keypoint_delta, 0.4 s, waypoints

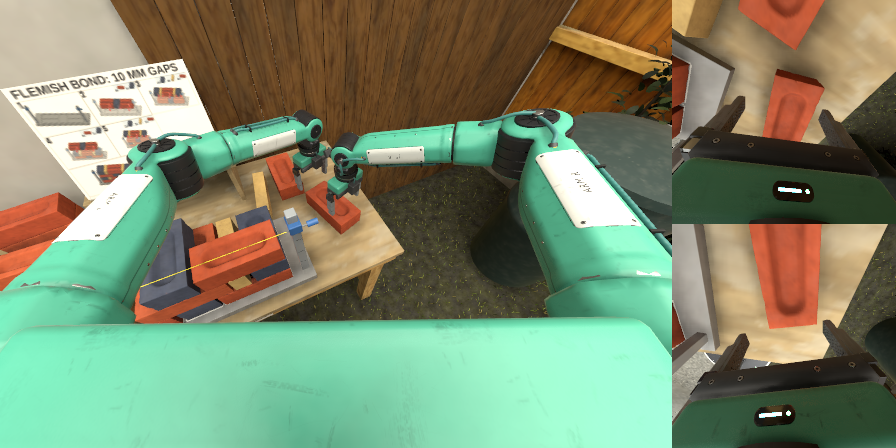R 27 592 487, -1 100 -1, 70 1 72, 110. L -87 592 599, -1 100 -1, 70 1 72, 110. Base. Head -1 56. Camera 739, 0 83 56, 100 0 0

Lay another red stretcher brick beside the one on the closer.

R513515507494500509507500494 L522515515507500494493502509 B500500500
